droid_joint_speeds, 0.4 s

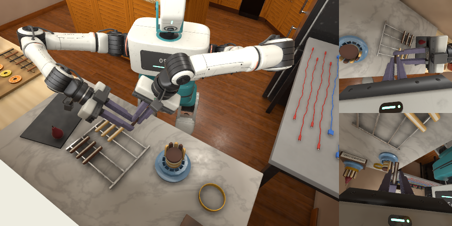R joints 117 57 -104 110 -38 56 131, 418 -73 1046, 0 77 -64, -100 0 0, 27. L joints 130 22 -106 91 -40 66 62, 421 -45 1085, -1 -47 -88, 0 -88 47, 9. Torso joints 287. Base. Camera 812 98 1618, -63 -6 -77, -15 99 5

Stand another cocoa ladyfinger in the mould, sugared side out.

[0.07, 0.06, 0.08, -0.13, -0.02, 0.37, -0.80, 0.79, 0.02, 0.07, 0.01, 0.01, 0.01, 0.06, -0.03, 0.95, 0.001, 0.000, 0.000, 0.000]
